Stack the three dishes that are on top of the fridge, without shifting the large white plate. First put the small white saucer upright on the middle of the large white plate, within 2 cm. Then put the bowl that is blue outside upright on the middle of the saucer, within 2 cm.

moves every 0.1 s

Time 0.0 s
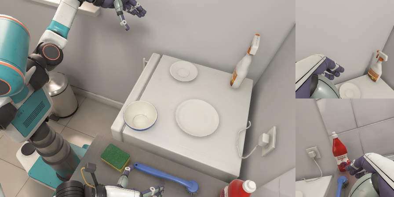C554 R499669295553554566582489444093t515490622i521603619m504605623r487605619l472601598e394698251 L488620427562568460448497415093t515510622i521397619m504395623r487394619l472398598e416629489

hold
L502501497501503500500t500496500i500503501m500504500r500504500l500502501
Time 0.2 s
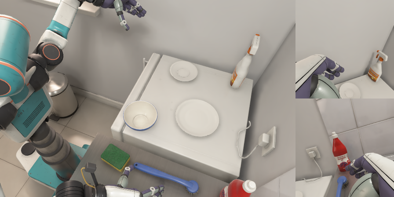C554 R499669295553554566582489444093t515490622i521603619m504605623r487605619l472601598e394698251 L488620427561568460448497415093t515510622i521397619m504395623r487395619l472399598e416629490

L507504491502507500500t500493500i500506502m500507500r500507500l500505503
L512507485503511501500t500490500i500509503m500510500r500510500l500507504
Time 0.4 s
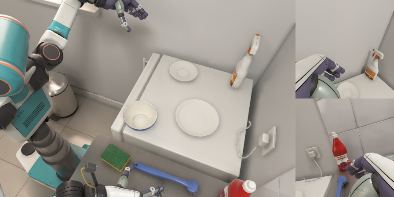C554 R499669295553554566582489444093t515490622i521603619m504605623r487605619l472601598e394698251 L490622425558569457442499419089t515504622i521401620m504400623r488400620l472402600e417629489

L516509481503514501500t500490500i500510503m500511500r500510500l500507503
R499499500 L517510478504517501500t500489500i500510502m500511500r500510500l501507503
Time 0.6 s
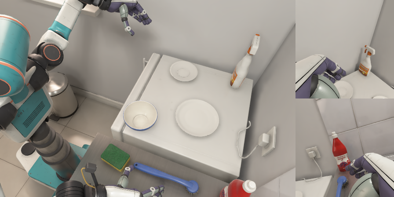C554 R499669295553554566582489444093t515490622i521603619m504605623r487605619l472601598e394698251 L493624420552571453433500426075t515498622i521408622m504408623r488407620l472407603e420630489

L518511477504518500500t500489500i500510501m500511500r500510500l501507503
L518512477504518499500t500490500i500511501m500510500r500511500l500506502
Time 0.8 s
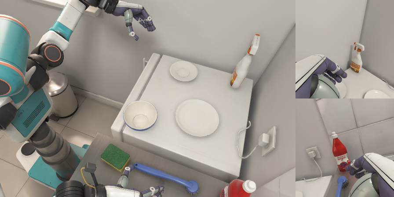C554 R499669295553554566582489444093t515490622i521603619m504605623r487605619l472601598e394698251 L497627415545573449423503436061t515491622i521414623m504415623r488413620l472411604e423632488

L518513478504518499500t500493500i500511500m500510500r500511500l500507502
L518514479503518498500t500495500i500511500m500511500r500511500l500508502
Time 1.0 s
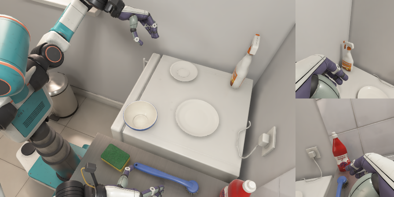C554 R499669295553554566582489444093t515490622i521603619m504605623r487605619l472601598e394698251 L501630410539574445415505447050t515486622i521422623m504421623r488421620l472416606e426634488

L518516480503518497500t500495500i500508500m500511500r500511500l500507502
L519518482503518496500t500494500i500505500m500505500r500505500l500507502
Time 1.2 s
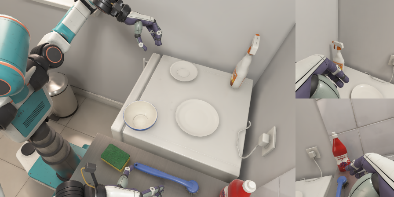C554 R499669295553554566582489444093t515490622i521603619m504605623r487605619l472601598e394698251 L505634406532575442409508460041t515483622i521427623m504428623r488428620l472420607e429637488

L519519484502518495500t500493500i500506500m500505500r500505500l500508501
L520522487502517493500t500492500l501504501e533564486
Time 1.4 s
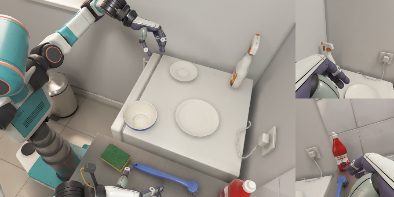C554 R499669295553554566582489444093t515490622i521603619m504605623r487605619l472601598e394698251 L509638402527575439405513473034t515479622i521430623m504430623r488430620l472426608e435647486

L521525489502517492500t500499500l501504500e526565483
L521529495502515490500t501489497i500508499m500505499l500504500e514563483
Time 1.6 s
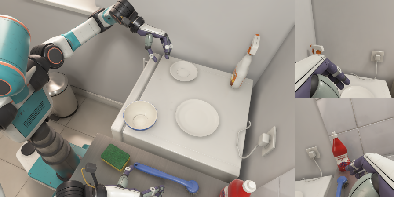C554 R499669295553554566582489444093t515490622i521603619m504605623r487605619l472601598e394698251 L514644400524574437403519485030t515477622i521432623m504432623r488431620l473427608e441661483

L522531501502514488500t500498500i500500499m500501500l500502500
L523537510503511487500t500497500i500500499l500501500
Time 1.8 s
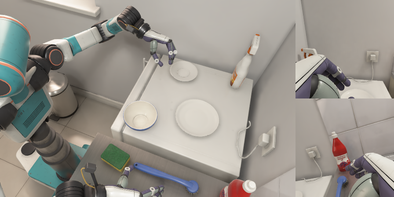C554 R499669295553554566582489444093t515490622i521603619m504605623r487605619l472601598e394698251 L519651401524573436404528496024t516473621i521435622m504433623r488431620l472429608e442674479

L522539518505508485500t499501501i500496500m500498500
L518541524506505484500
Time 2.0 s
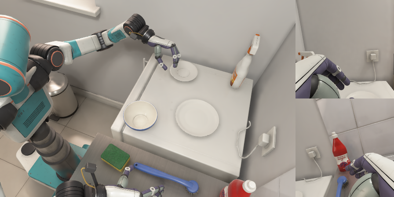C554 R499669295553554566582489444093t515490622i521603619m504605623r487605619l472601598e394698251 L524660406529573438408539502025t515473622i521433622m504432623r488431620l473429608e439686476

L515540530507502484500
L511538534508499486500
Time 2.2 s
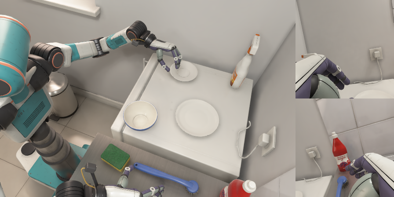C554 R499669295552554566582489444093t515490622i521603619m504605623r487605619l472601598e394698251 L527669413537572441413549505026t515473622i521432623m504432623r488431620l473429608e433696474

L508536537509498487500
L504534539511497487500
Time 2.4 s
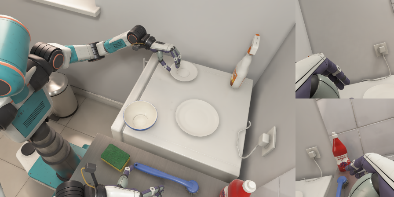C554 R499669295552554566582489444093t515490622i521603619m504605623r487605619l472601598e394698251 L529677422545572447418557507026t515473622i521432623m504432623r488431620l473429608e426703473

L501533541512495488500
L498530542512494490500
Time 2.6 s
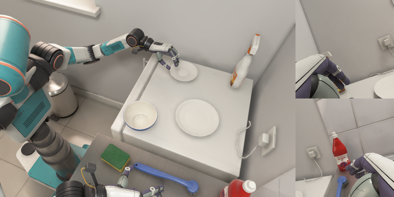C554 R499669295552554566582489444093t515490622i521603619m504605623r487605619l472601598e394698251 L529684431554572456423563509026t515473622i521432623m504432623r488431620l473429608e419707472

L495528543513494491500
L493525542514495491500
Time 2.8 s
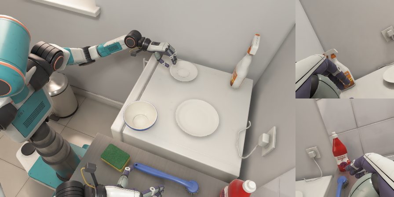C554 R499669295552554566582489444093t515490622i521603619m504605623r487605619l472601598e394698251 L528690441560572466427567513026t515473622i521432623m504432623r488431620l473429608e412710471

L491522540513495492500
L492518533511495494500
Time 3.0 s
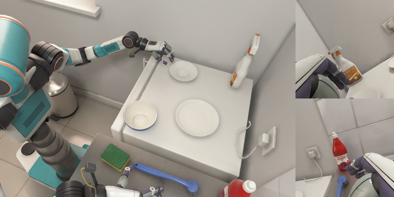C554 R499669295552554566582489444093t515490622i521603619m504605623r487605619l472601598e394698251 L526695450565572475430570516026t515473622i521432623m504432623r488431620l473429608e406711471

L495513524508496495500
L497507513505498497500
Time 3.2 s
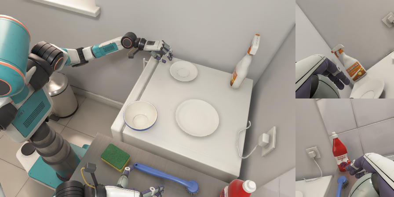C554 R499669295553554566582489444093t515490622i521603619m504605623r487605619l472601598e394698251 L525697454568570480432571518026t515473622i521432623m504432623r488431620l473429608e402712471

L499502505
hold
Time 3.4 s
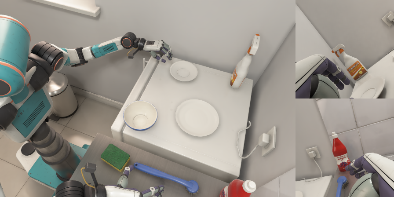C554 R499669295553554566582489444093t515490622i521603619m504605623r487605619l472601598e394698251 L525698455568570481432571519026t515473622i521432623m504432623r488431620l473429608e401712471

hold
L500501499
L502510498
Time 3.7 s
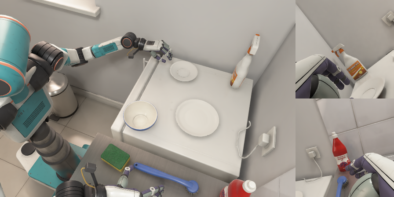C554 R499669295553554566582489444093t515490622i521603619m504605623r487605619l472601598e394698251 L525698455568571481432571519026t515473622i521432623m504432623r488431620l473429608e401712471

L505520497
L507524497
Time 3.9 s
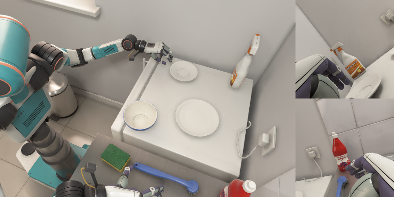C554 R499669295553554566582489444093t515490622i521603619m504605623r487605619l472601598e394698251 L526702454568571481432571519026t515473622i521432623m504432623r488431620l473429608e401713470

L508523496
L509517496
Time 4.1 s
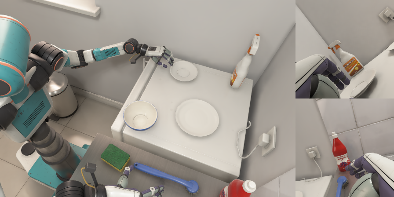C554 R499669295553554566582489444093t515490622i521603619m504605623r487605619l472601598e394698251 L528707453568571481432571519026t515473622i521432623m504432623r488431620l473429608e402714469

L510510497
L510504497
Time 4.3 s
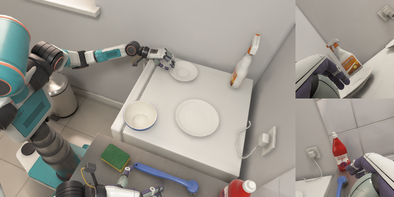C554 R499669295553554566582489444093t515490622i521603619m504605623r487605619l472601598e394698251 L530710453568571481432571519026t515473622i521432623m504432623r488431620l473429608e403714468

L509501497
L509500498
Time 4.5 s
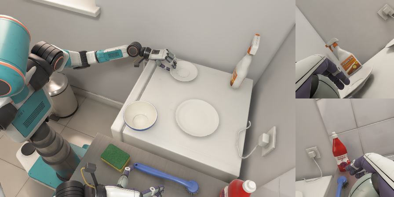C554 R499669295553554566582489444093t515490622i521603619m504605623r487605619l472601598e394698251 L532710452568571481432571519025t515472622i521432623m504432623r488431620l473429608e405714468

L508500498t500501500
L504500499
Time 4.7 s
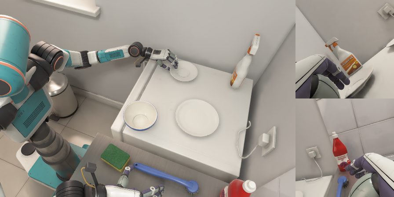C554 R499669295552554566582489444093t515490622i521603619m504605623r487605619l472601598e394698251 L534710452568571481432571519025t515472622i521432623m504432623r488431620l473429608e407714468

R500500500 Lt500502500
R500500500 L500500499
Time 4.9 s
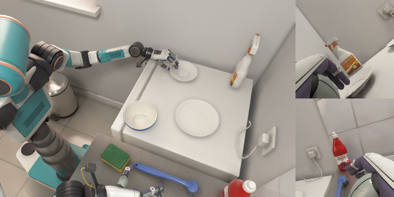C554 R499669295553554566582489444093t515490622i521603619m504605623r487605619l472601598e394698251 L534710452568571481432571519025t515472622i521432623m504432623r488431620l473429608e407714468

L500500499
hold
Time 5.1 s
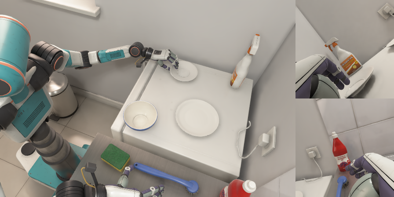C554 R499669295553554566582489444093t515490622i521603619m504605623r487605619l472601598e394698251 L535710452568571481432571519025t515472621i521432623m504432623r488431620l473429608e408714468

Lt500500501i500499500m500501500r500503500l500503500
Lt500497500i500502500m500504500r500506500l500506500
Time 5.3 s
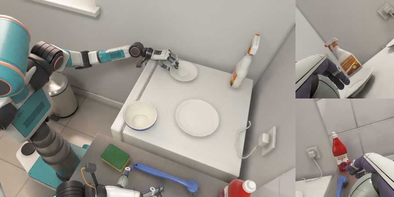C554 R499669295553554566582489444093t515490622i521603619m504605623r487605619l472601598e394698251 L535710451568571481432571519025t515472622i521432623m504432623r488432620l473430608e408714468

Lt500496500m500504500r500506500
Lt500496500m500504500r500506500l500505500
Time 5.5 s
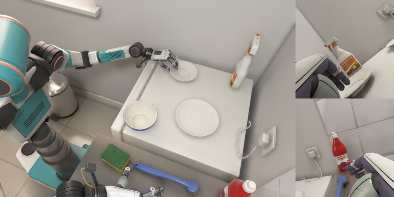C554 R499669295553554566582489443093t515490622i521603619m504605623r487605619l472601598e394698251 L535711451568571481432571519021t515470622i521433623m504435623r488436620l472434608e408714468

Lt500496500i500502500m500504500r500506500l500504500
Lt500502500i500502500m500504500r500506500l500504500
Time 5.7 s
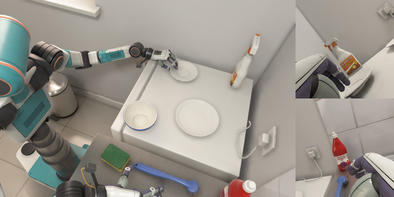C554 R499669295553554566582489443093t515490622i521603619m504605623r487605619l472601598e394698251 L535711451568571481432571519018t515469622i521434623m504437623r488440620l472437608e408714468

Li500502500m500504500r500506500l500504500
Lt500502500i500502500m500504500r500506500l500504500
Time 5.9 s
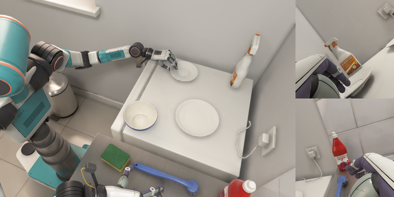C554 R499669295553554566582489443093t515490622i521603619m504605623r487605619l472601598e394698251 L535711451568571481432571519018t515470622i521435623m504440623r488444620l472439608e408714468

Li500502500m500504500l500505500
Li500502500m500505500l500505499
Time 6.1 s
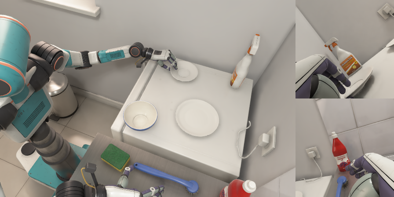C554 R499669295553554566582489443093t515490622i521603619m504605623r487605619l472601598e394698251 L535710451568571481432571519016t515471622i521437623m504443623r488447620l472442608e408714468

Li500503500m500505500l500504499
Lm500505500
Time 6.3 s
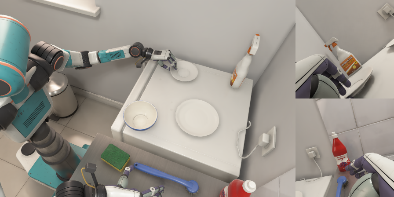C554 R499669295553554566582489443093t515490622i521603619m504605623r487605619l472601598e394698251 L535710451568571481432571519014t515471622i521438623m504446623r488448620l472446607e408714468

Li500503499l501500500
Li500503499l500499501
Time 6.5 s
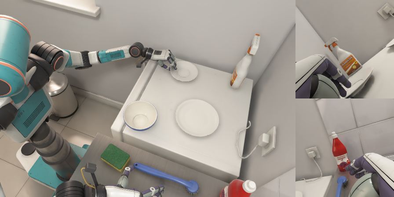C554 R499669295553554566582489443093t515490622i521603619m504605623r487605619l472601598e394698251 L535710451568571481432571519011t515471622i521441622m504449623r488448620l473446607e408714468

Li500501500
Li500499501l500501500
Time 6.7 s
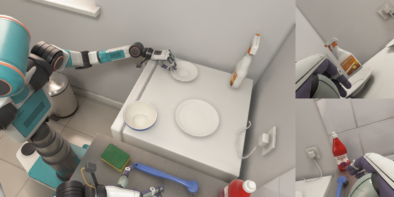C554 R499669295553554566582489443093t515490622i521603619m504605623r487605619l472601598e394698251 L535710451568571481432571519010t515470622i521441622m504449623r488448620l472445607e408714468

hold
Li500502500
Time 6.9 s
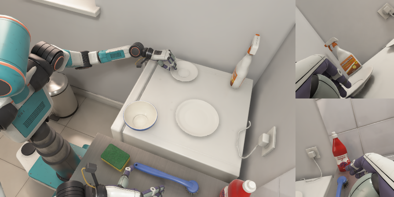C554 R499669294553554566582489444093t515490622i521603619m504605623r487605619l472601598e394698251 L535710451568571481432571519011t515470622i521440622m504449623r488448620l472446607e408714468

Li500504499
Li500505499
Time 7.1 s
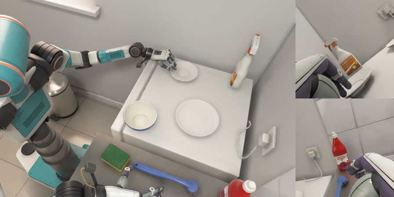C554 R499669295553554566582489443093t515490622i521603619m504605623r487605619l472601598e393698251 L534710451568571481432571519009t515471622i521443622m504449623r488448620l472446607e408714468

Li500504499
R501500500 L500500501i500503499
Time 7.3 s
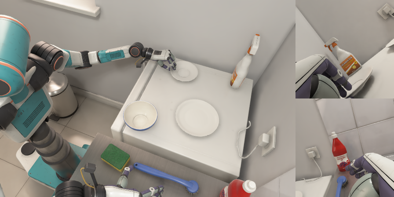C554 R499669294553554566582489443093t515490622i521603619m504605623r487605619l472601598e393698251 L535710451568571481432571519008t515470622i521446621m504449623r488448620l472446607e408714468

R501499501 Lt500492499i500501500m500501500
Lt502477492i499508497m500505497
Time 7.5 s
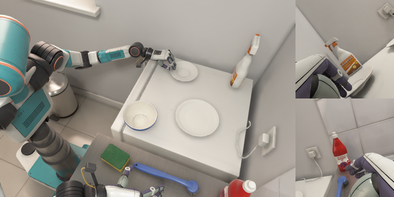C554 R499669295552554566582489444093t515490622i521603619m504605623r487605619l472601598e394698251 L535710452568571481432571519004t515467622i521447621m504450623r488448620l472446607e407714468

Lt505463482i499516493m501510495r500504500l500502500
L500499500t507459473i499522489m501515492l500504499
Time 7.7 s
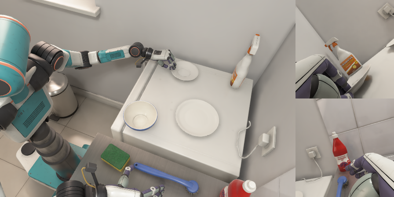C554 R499669295552554566582489444093t515490622i521603619m504605623r487605619l472601598e394698251 L535710452568571481432571519000t516461620i519450619m505449623r487449620l472448607e408714468

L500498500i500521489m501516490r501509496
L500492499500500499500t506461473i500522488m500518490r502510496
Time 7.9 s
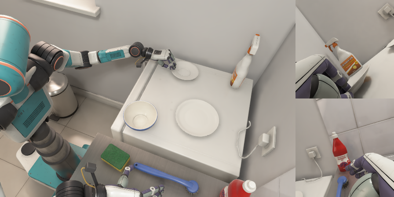C554 R499669295553554566582489444093t515490622i521603619m504605623r487605619l472601598e394698251 L535710451569570481432571519000t516461620i520450620m504450622r487451620l472450606e408714468

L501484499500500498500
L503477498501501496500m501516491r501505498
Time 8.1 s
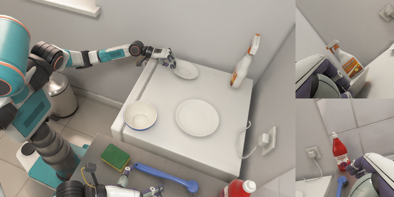C554 R499669295553554566582489444093t515490622i521603619m504605623r487605619l472601598e394698251 L535706451570569481434572519000t517461620i521449620m504452622r488454619l472450606e408714468

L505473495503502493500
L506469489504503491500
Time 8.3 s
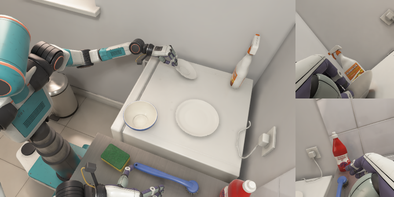C554 R499669295553554566582489444093t515490622i521603619m504605623r487605619l472601598e394698251 L537700450573565482438575523000t518460620i521448620m505453622r488455618l472450606e410713469

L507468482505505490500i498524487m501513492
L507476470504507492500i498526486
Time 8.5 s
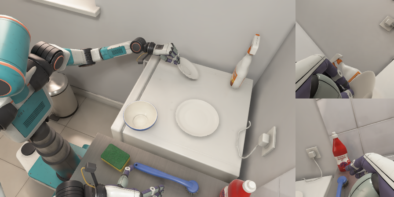C554 R499669295553554566582489444093t515490622i521603619m504605623r487605619l472601598e394698251 L539693445577561481445579528000t520458619i521447621m504453622r488455618l472450606e413711470

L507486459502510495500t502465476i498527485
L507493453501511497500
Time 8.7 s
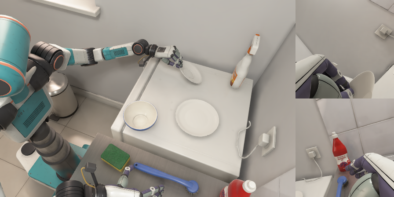C554 R499669295553554566582489444093t515490622i521603619m504605623r487605619l472601598e394698251 L540691435577559476449579534000t520457619i521447621m504453622r488456618l472450606e416710470

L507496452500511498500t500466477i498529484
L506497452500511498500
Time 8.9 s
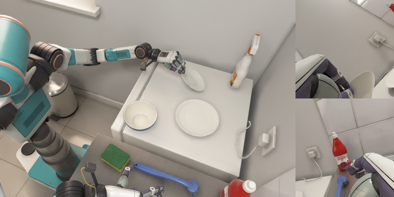C554 R499669295553554566582489444093t515490622i521603619m504605623r487605619l472601598e394698251 L542691424575558470453580538000t520458619i521447621m504453622r488456618l472450606e421709469

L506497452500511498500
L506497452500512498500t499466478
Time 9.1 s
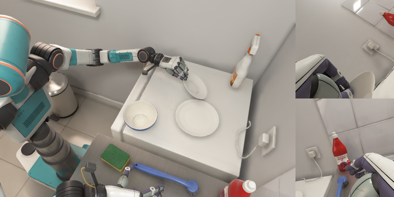C554 R499669295553554566582489444093t515490622i521603619m504605623r487605619l472601598e394698251 L544690413573558464457580542000t520458619i521447621m504453622r488456618l472450606e426709468

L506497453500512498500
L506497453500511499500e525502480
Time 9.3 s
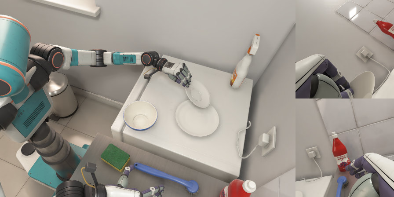C554 R499669295553554566582489444093t515490622i521603619m504605623r487605619l472601598e394698251 L546690403570557458462580546000t520458619i521447621m504453622r488456618l472450606e432708465

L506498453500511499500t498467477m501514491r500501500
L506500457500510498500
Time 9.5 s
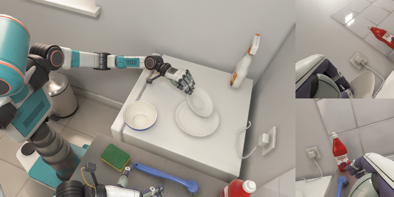C554 R499669295553554566582489444093t515490622i521603619m504605623r487605619l472601598e394698251 L547690393567557452466580549000t520458619i521447621m505453622r488456618l472450606e437709460

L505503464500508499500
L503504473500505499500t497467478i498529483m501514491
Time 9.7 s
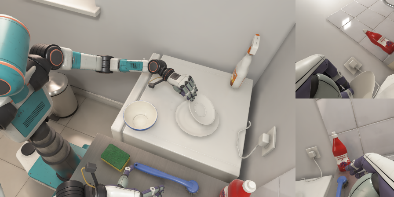C554 R499669295553554566582489444093t515490622i521603619m504605623r487605619l472601598e394698251 L548691385565557449469580551000t520458619i521447621m505453622r488456618l472450606e442710456

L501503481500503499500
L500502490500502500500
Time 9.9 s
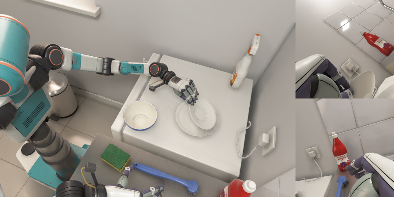C554 R499669295553554566582489444093t515490622i521603619m504605623r487605619l472601598e394698251 L549692382564557448471580552000t520458619i521447621m504453622r488456618l472450606e443710453

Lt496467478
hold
